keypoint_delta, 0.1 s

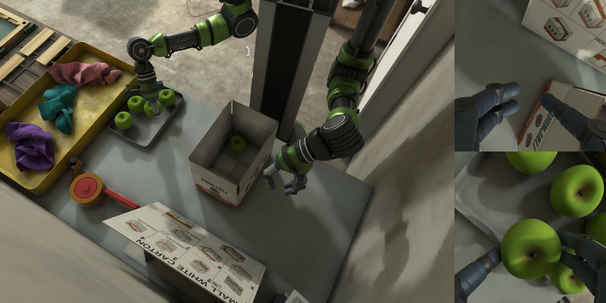R -279 978 656, -10 100 1, -34 -4 94, 59, tips 0 -38 145, 12 39 147, -12 37 147. L 137 811 287, -18 95 -24, -98 -14 15, 23, tips 0 21 145, 12 -20 147, -12 -20 147. Base. Camera 1062, -1 90 44, 100 1 0

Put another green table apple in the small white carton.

R523454480504497504502504471t500512498i500490499m500491499 L500500500496499501505501500t500500500i500500499m500500500 B500500500
